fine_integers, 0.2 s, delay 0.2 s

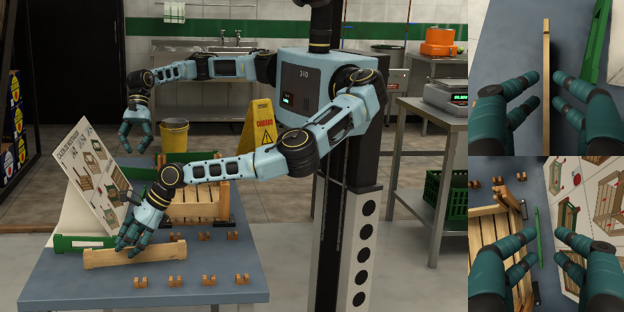R 543 -250 200, 26 42 -87, 86 -52 0, 20, tips 19 -18 131, 19 18 131, -19 18 131, -19 -18 131. L 682 88 53, 55 -14 -82, -24 -97 0, 15, tips 19 16 131, 19 -16 131, -19 -16 131, -19 16 131. Base. Camera 1007 1228 665, -46 -83 -30, -88 48 2
54312,-24952,19996,-24520,-13813,-6529,2009,1856,-1820,13066,1857,1810,13109,-1857,1825,13110,-1857,-1841,13118,68164,8791,5263,29036,-3573,9091,1513,1866,1570,13099,1857,-1563,13065,-1857,-1570,13076,-1857,1601,13054,0,0,0

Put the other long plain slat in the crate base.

54298,-24955,20001,-24518,-13814,-6527,2002,1856,-1765,13085,1857,1841,13118,-1857,1771,13137,-1857,-1788,13144,68162,8772,3538,29025,-3576,9143,1384,1866,1471,13025,1857,-1547,13071,-1857,-1554,13082,-1857,1480,13059,-15,-2,0
